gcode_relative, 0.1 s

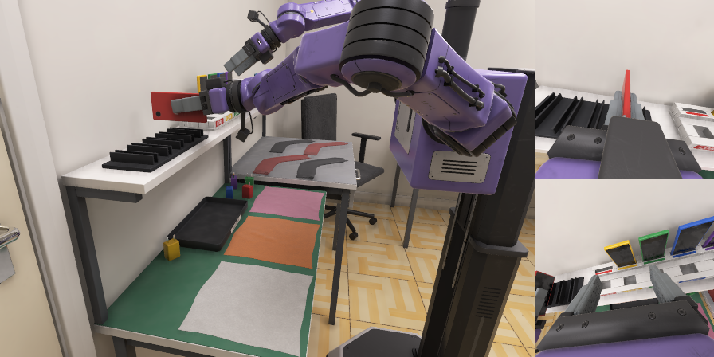R 608 -124 1212, 78 8 -62, -1 -99 -13, 84. L 649 172 1143, 98 -2 -17, -2 -100 -1, 13. Base. Camera 310 873 1254, 18 -92 -35, -98 -19 2

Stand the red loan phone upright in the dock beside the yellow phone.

T1 G91 G1 X-4.5 Y-1.3 Z-0.3 A3.1 B1.9 C0.5 S83.7
T2 G91 G1 X-6.6 Y-2.8 Z7.5 A-0.1 B0.4 C-0.5 S0.1
